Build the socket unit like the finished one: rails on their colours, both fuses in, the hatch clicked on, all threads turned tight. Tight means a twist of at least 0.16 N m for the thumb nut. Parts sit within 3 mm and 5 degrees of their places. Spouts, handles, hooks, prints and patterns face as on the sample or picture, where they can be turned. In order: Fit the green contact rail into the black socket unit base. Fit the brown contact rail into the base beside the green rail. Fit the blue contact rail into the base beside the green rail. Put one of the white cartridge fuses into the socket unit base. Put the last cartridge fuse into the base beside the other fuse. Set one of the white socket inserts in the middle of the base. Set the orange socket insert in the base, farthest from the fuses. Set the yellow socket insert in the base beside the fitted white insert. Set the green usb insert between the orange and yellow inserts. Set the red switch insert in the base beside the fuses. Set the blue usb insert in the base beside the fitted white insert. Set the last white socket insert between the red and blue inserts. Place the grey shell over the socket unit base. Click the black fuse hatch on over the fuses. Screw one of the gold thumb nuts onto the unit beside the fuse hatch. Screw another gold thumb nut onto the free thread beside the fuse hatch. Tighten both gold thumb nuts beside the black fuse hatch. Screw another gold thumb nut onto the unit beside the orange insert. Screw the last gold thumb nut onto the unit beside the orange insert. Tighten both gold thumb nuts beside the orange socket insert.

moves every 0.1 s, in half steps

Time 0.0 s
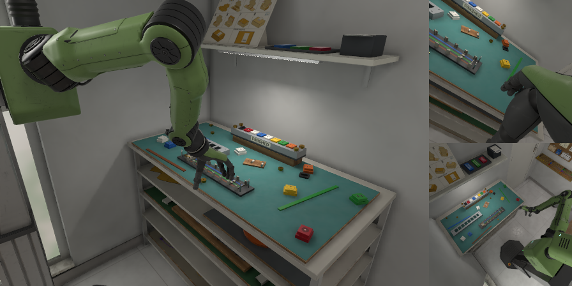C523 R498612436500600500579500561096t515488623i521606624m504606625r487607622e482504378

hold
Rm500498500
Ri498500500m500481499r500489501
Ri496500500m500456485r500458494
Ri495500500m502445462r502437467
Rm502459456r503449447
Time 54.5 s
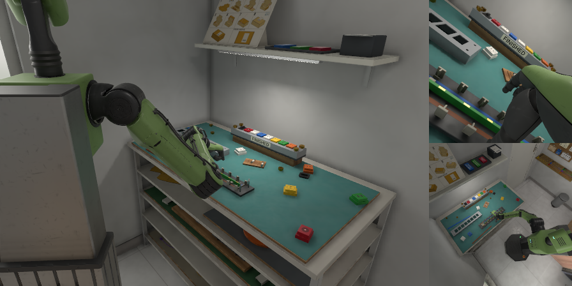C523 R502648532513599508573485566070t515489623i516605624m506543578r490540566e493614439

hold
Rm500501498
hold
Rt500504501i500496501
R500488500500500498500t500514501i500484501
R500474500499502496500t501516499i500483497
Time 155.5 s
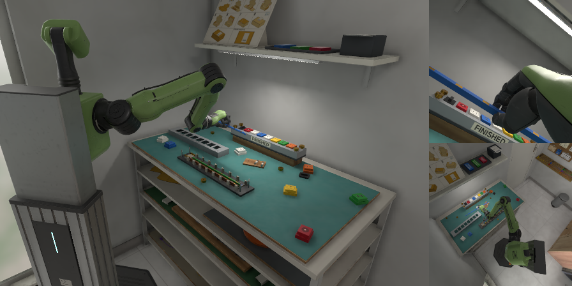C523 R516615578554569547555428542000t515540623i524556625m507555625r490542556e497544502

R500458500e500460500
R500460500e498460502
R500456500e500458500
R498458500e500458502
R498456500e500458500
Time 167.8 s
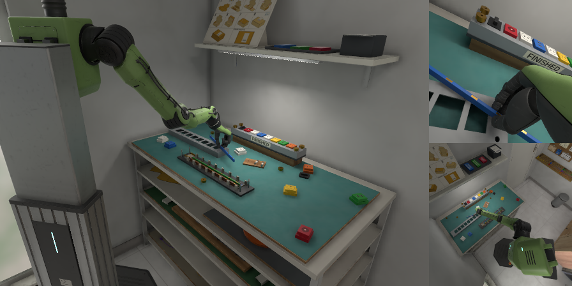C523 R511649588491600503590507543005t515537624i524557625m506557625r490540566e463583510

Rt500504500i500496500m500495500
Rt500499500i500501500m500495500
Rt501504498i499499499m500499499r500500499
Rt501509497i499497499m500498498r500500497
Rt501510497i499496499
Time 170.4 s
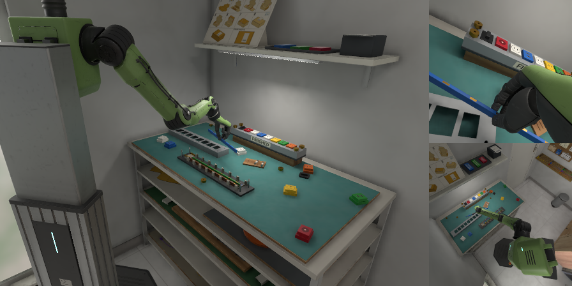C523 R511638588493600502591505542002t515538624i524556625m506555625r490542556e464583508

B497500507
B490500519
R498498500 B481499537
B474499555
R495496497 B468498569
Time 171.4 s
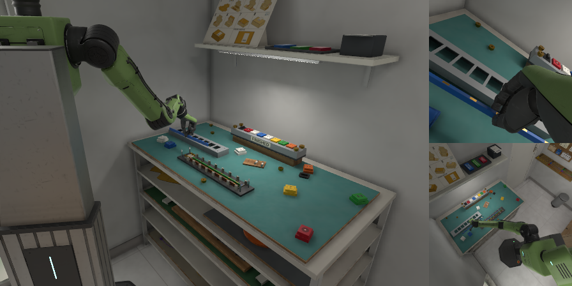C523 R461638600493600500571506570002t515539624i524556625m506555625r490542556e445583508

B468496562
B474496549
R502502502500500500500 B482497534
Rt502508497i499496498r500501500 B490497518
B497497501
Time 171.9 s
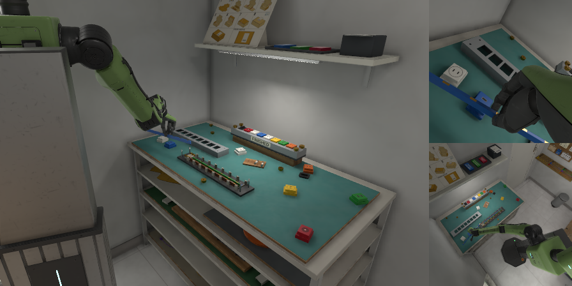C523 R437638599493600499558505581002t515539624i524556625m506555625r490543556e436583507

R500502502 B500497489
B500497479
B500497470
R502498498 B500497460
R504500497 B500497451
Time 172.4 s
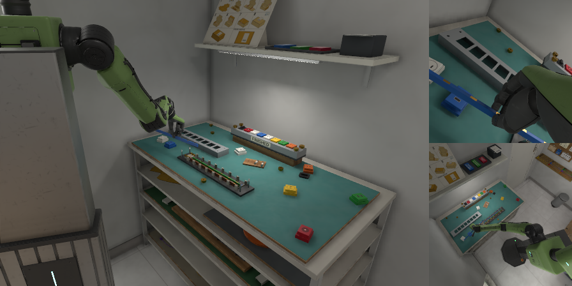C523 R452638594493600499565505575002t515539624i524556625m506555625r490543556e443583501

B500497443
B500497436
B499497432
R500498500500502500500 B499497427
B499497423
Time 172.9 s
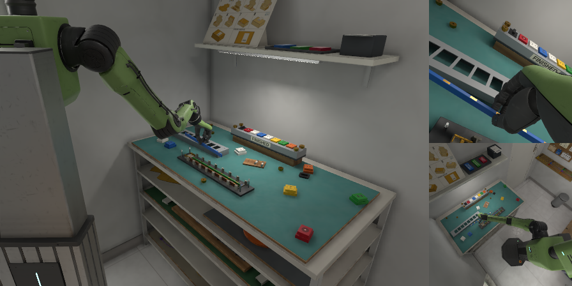C523 R490638571493600501582505557002t515539624i524556625m506555625r490543556e458583483

R502498498 B500497421
B500497421
B499497423
R498500500 B499497426
B499497428
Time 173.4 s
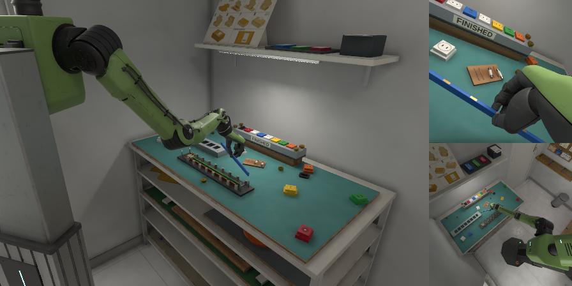C523 R527638532493600503595505530002t515539624i524556625m506555625r490543556e470583458

B499497434
B498497442
B498497450
R498498502 B498497457
B498497466
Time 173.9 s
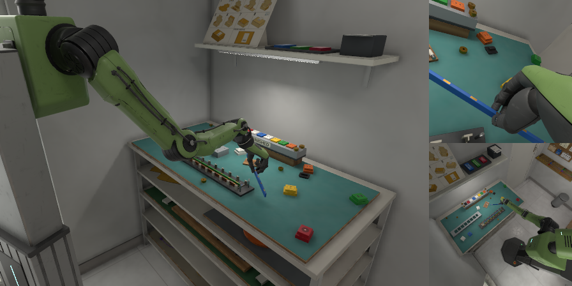C523 R545638498494600504599505509002t515539624i524556625m506555625r490543556e474583438

B497497477
B497497487
R498498502500498500500
hold
hold
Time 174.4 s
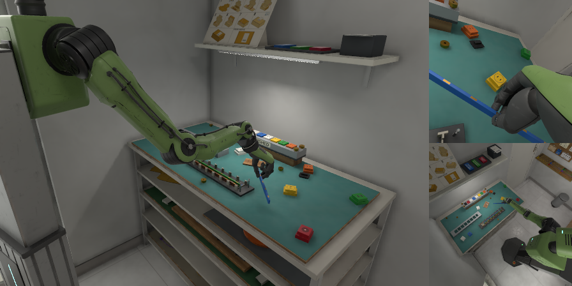C523 R548638491494600504600505505002t515539624i524556625m506555625r490543556e474583433

R500500500
R500500500
hold
hold
R485490517498494500500 B500500500
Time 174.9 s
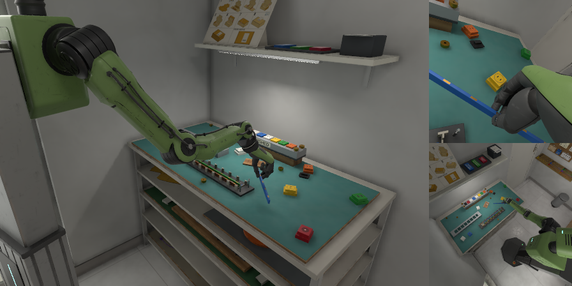C523 R547638491494600504600505505002t515539624i524556625m506555625r490543556e474583433

R470480534496486503500
R453480553494476503500
R441488566497470505500
R434496573499466504500
R432500575499466504500
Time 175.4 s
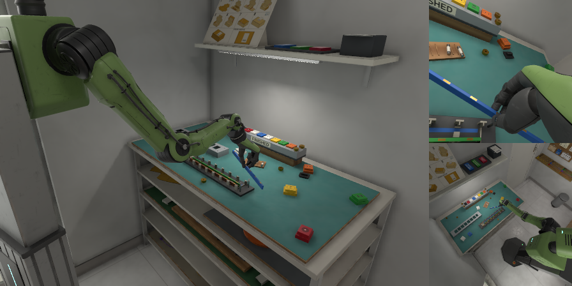C523 R533635507491600499595509531002t515539624i524556625m506555625r490543556e469585440

R431504576501466504500t500507498i499496499
R429508576501468506500
R429516578499470508500
R431520576498472509500
R434528571499474508500
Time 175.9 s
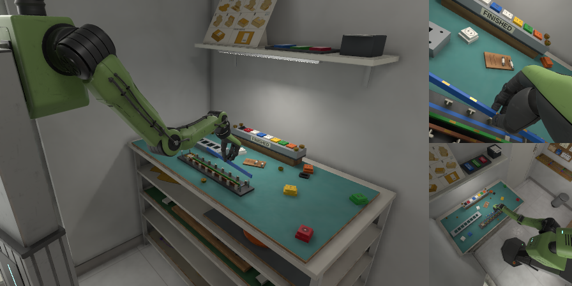C523 R514638527485599495581515556002t514538624i524555625m506555625r490543556e460586453

R437534566499478508500
R454538547501484506500
R474536525504490501500
R488524510
R496508503
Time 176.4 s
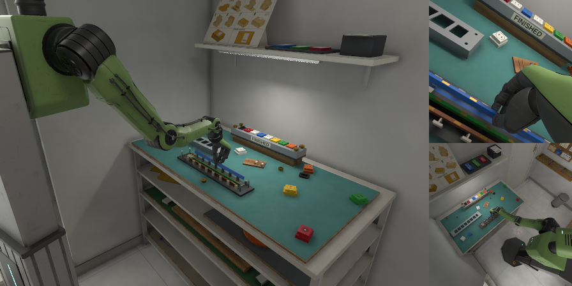C523 R505646536483598494574517565002t514538624i524555625m506555625r490543556e456584461

hold
hold
R495504497
R491510494498500500500
R493514495
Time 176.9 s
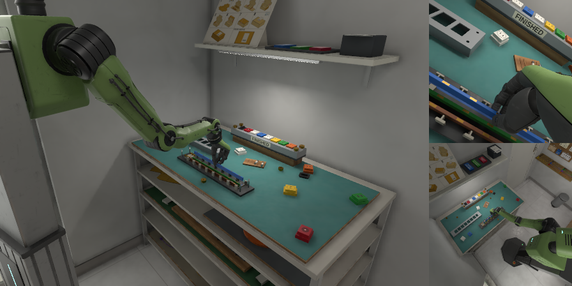C523 R504648535482598494574517565002t514538624i524555625m506555625r490543556e455585461

R498514498
R500510502500500500500
R503508504
R505504505
R507500507
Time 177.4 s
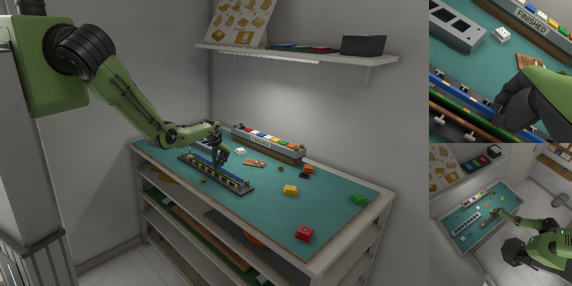C523 R505650536482598494574518565002t514538624i524555625m506555625r490543556e456584462

R507500507
R507502503
R502506502
R500508500
R498508498
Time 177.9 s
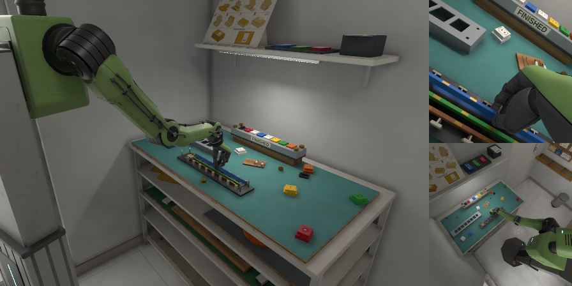C523 R506652536482598494574518565002t514538624i524555625m506555625r490543556e457582464

R500506498t502508497
R500506498
R500504498
R499502496
hold
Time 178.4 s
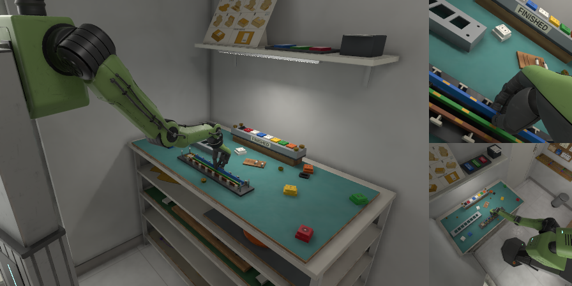C523 R506653536482598494574517565002t515538624i524556625m506555625r490543556e457582463

R496500501
R494500503
hold
R500500502498500500500
R502500502
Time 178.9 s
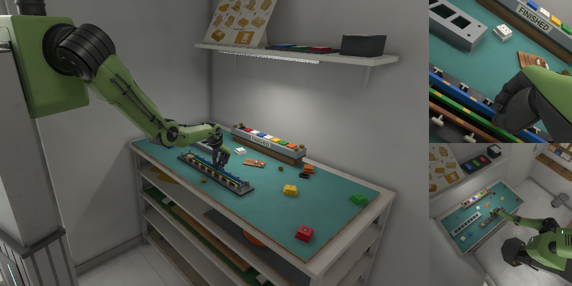C523 R505653536482598493574518565002t515538624i524555625m506555625r490543556e457582464

R502500502500500500500
R502502500
R502502498502500498500
R500500498502498498500
R498500498502498498500
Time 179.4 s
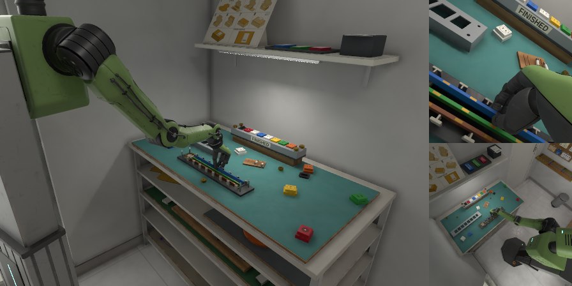C523 R506653536483598494574517566002t515538624i524556625m506555625r490543556e457582463

R498500500500500500500
R498500500499504504500
R498500500500502502500
R498502500502498498500
Rt501507498i499496499
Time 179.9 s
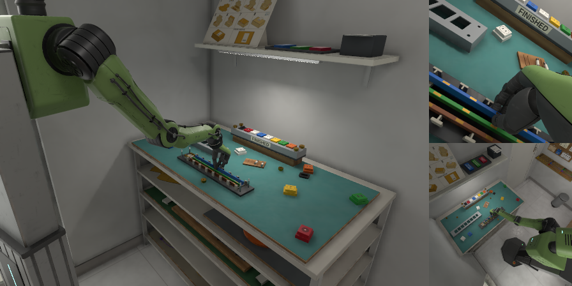C523 R505654536483598495574516565002t515539624i524556625m506555625r490543556e457583463

hold
hold
hold
hold
hold
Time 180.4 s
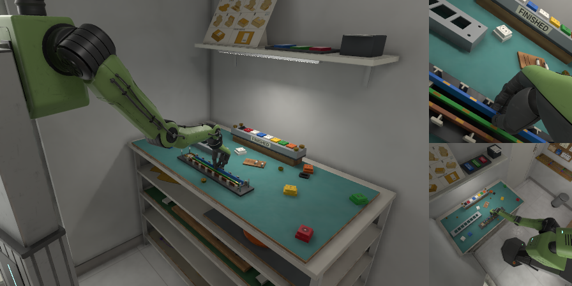C523 R505654536483598495574516565002t515538624i524556625m506555625r490543556e457583463

hold
hold
R500500500
R500500498506500497500
R497498494514498489500
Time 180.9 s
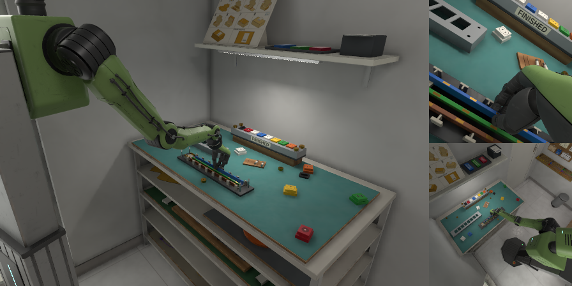C523 R505654536485599498574513566002t515538624i524555625m506555625r490543556e456583462

R495496495518498487500
R497498496511498492500
R500500500503498495500
R500502502502498498500
R500502502502498498500
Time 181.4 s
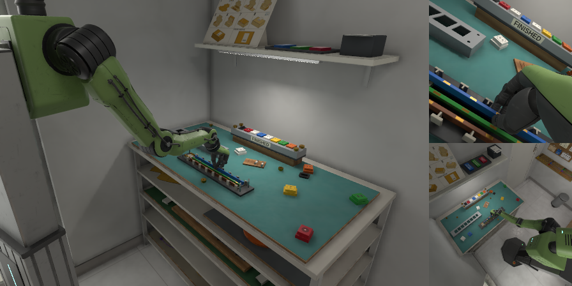C523 R505654536491600505573503568002t515538624i524556625m506555625r490543556e453588457

R500500502502498498500
hold
R498500498498502502500
hold
R498500500498502502500
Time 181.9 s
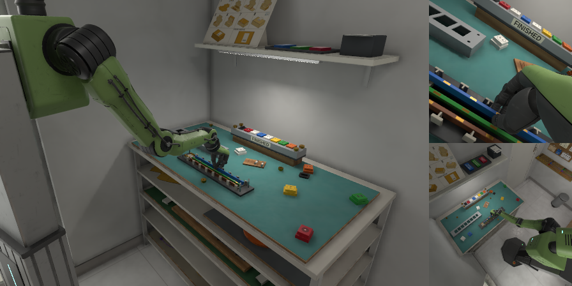C523 R505654536491599504573504568002t515539624i524556625m506555625r490543556e453588457

hold
hold
hold
Rt500503499i499497499m500498499
Rt499500500i500499500m500499500
Rt500498500i500502500m500502500
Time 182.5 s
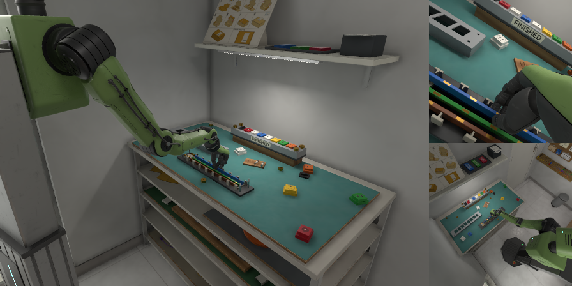C523 R505654536490599504574504567003t515538624i523556626m506556625r490543556e453588457

Rt500497500i500503500m500503500
Rt500496500i500504500m500503500
hold
Rt500495501
hold
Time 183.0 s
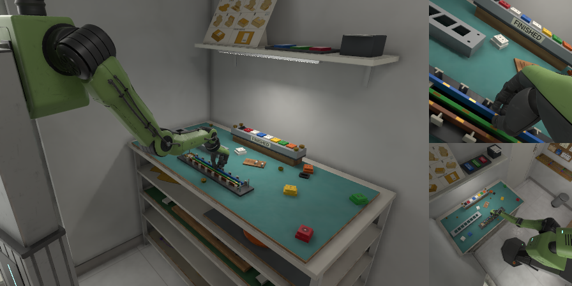C523 R505654536490599504574504567008t515537623i524560626m506559625r490543556e453588457

Rt500495501
Rt500494501
Rt500494501
Rt500494502
Rt500493502
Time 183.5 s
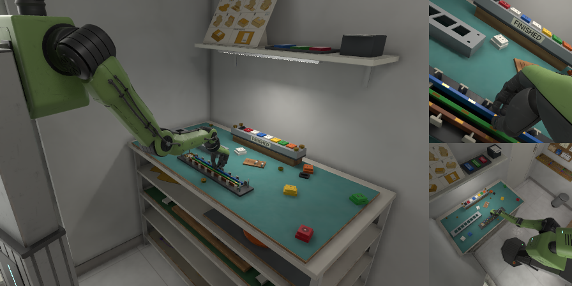C523 R505653536490599504574504567009t515536624i524560626m506559625r490543556e453588457

hold
R500502498
R500496498t500493501
R498482498
R498474498
R500472500t499497501m500501500
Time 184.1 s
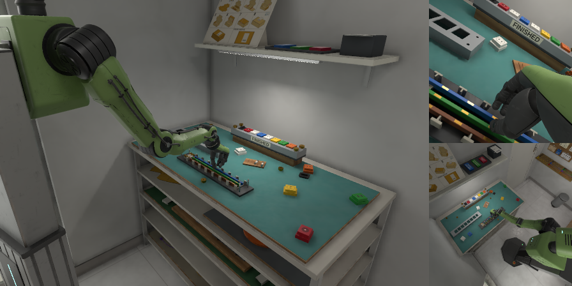C523 R505650536490599504574505567016t515529625i524560626m506559625r490543556e452588456

R500476500t500503500r500498504
Rm500501500r500497506
Rt500504499m500501500r500497507
Rr500499506
hold
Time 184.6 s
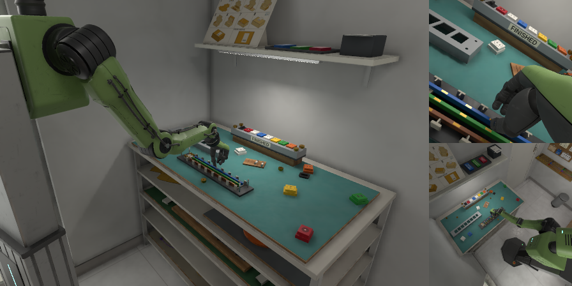C523 R505647536491599504574504567013t515533624i524560626m506560625r490540563e452589455

hold
Rr500500501
Rt500498501i500503501
Rt500489502i500514502m499493494
Rt500474502i499529502m499482475
Rt500463500i495537499m500484461
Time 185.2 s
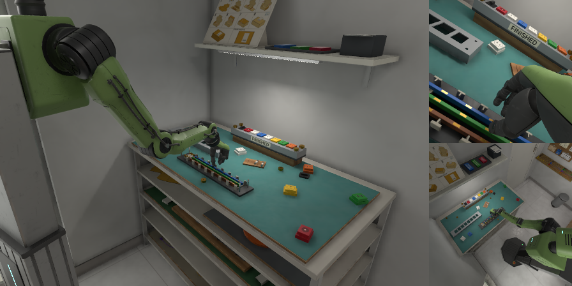C523 R505647536491599504574504567026t515522626i524575628m505551616r490540566e452589456

Rt500466497i492531496m501493461
Rm501499477
hold
Rm500500495
Ri499500500
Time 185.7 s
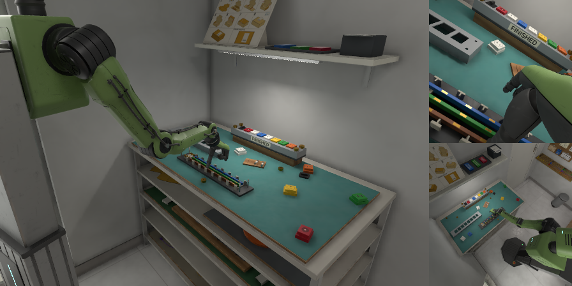C523 R505647536491599504574504567071t515489623i516606624m506543577r490540566e452589456

hold
R500492500t500507501i499486502
R500476500t500511501i500489502
R500466500t500514501i500488501
R500466500t500512500i500490500
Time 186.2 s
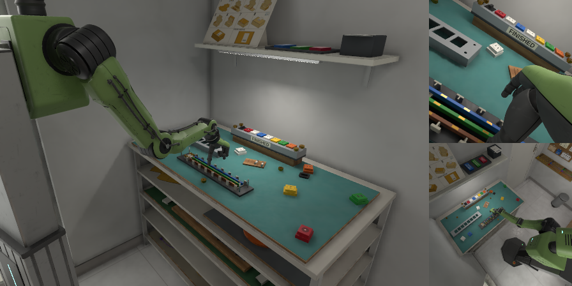C523 R505643536491599504574504567055t515499624i515593626m506544574r490540566e452589455

R500476500500500500500t500511500i500490500
Rt500512500i500490500
R500498500t500503500i500500499
Rt500506500i500496500m500500498r500500498
Rt500503500i500496500m501500500r500500501
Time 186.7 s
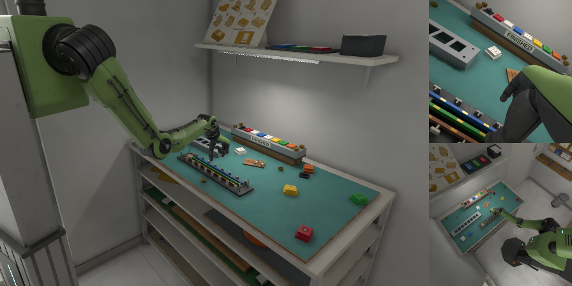C523 R505640536491599504574504567037t515512625i515583625m506544574r490540566e452589455

Rm500500501r500500501
Rm500500501r500500501
Rt500501500 B503500504
B510500515
B520501532
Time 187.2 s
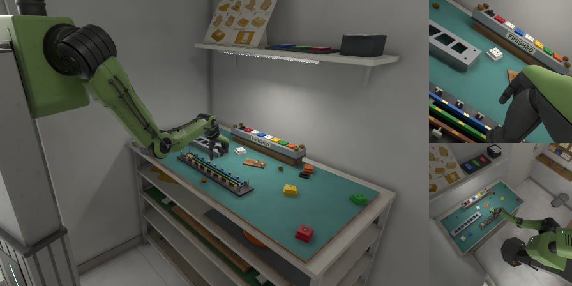C523 R504640538491599504573504568031t515515625i515578626m506544574r490540566e453589458

R501502508 B530501548
B537502559
R499504508 B542503566
B544503568
B543503565
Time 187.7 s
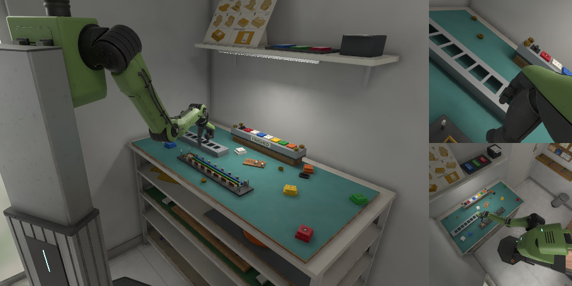C523 R488640578490599502558504582031t515515625i515578626m506544574r490540566e454589492

B538502559
B532502549
B523501536
R501496496 B513501520
hold
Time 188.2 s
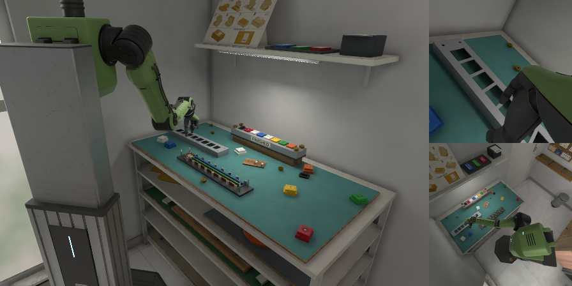C523 R467640613490599500541505591031t515515625i515578626m506544574r490540566e450589517

R502496491
hold
hold
hold
R519498490499500496500
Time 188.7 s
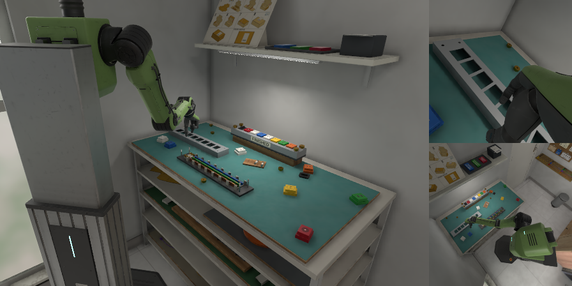C523 R467640612490600500542504591031t515515625i515578626m506544574r490540566e450589516

R542492472498500490500
R563492458497498484500
R577496451497500482500
R582502450497502482500
R584504450497502482500
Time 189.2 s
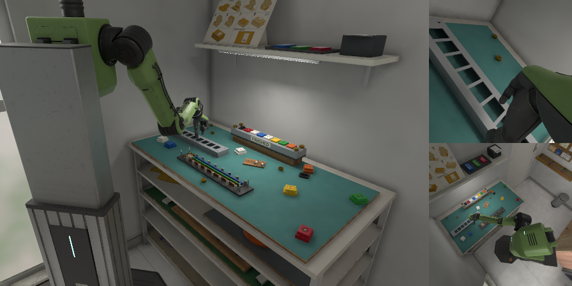C523 R485639601504600498542500591031t515515625i515578626m506544574r490540566e459591507

R586504450497504482500
R588502447497506482500
R588504445495506485500
R586506448495506485500
R586506450495504485500
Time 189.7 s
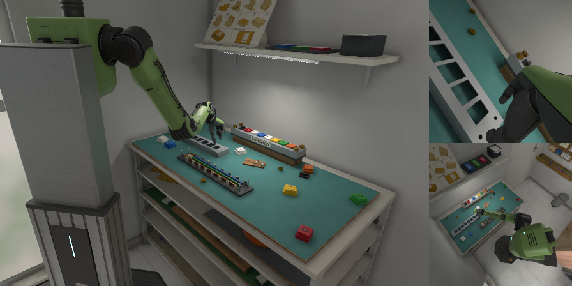C523 R509640587519598494546497589031t515515625i515578626m506544574r490540566e472590496

R586508448495502483500
R586508448493500483500
R586510446490498481500
R586510448490494481500
R586510448488492480500
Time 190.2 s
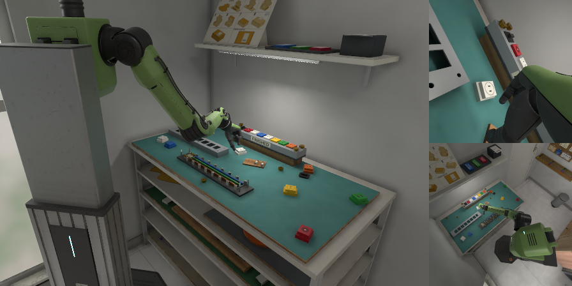C523 R533643572535593487544496590031t515515625i515578626m506544574r490540566e482586487

R586512448488488480500
R584514448486486478500
R582516448487488482500
R577518453489492484500
R559520465494496491500
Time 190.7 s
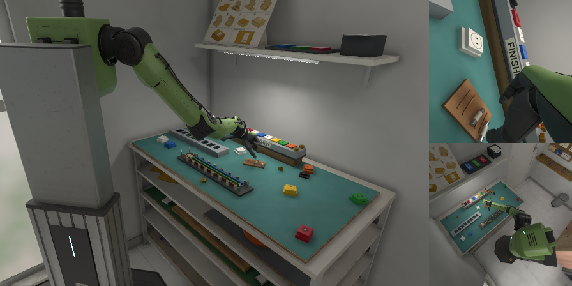C523 R556647558553583481534500594031t515515625i515578626m506544574r490540566e490581483

R540518476497500496500
R520512488
hold
R500498498500500500500
hold
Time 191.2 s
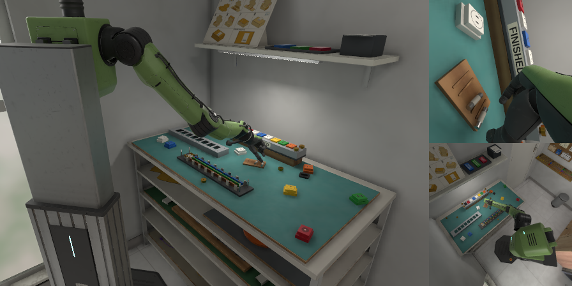C523 R561650555554582480534500594031t515515625i515578626m506544574r490540566e491580485

R500502498
R499514496500500502500
R499528494
R501530496501500504500
R500526498
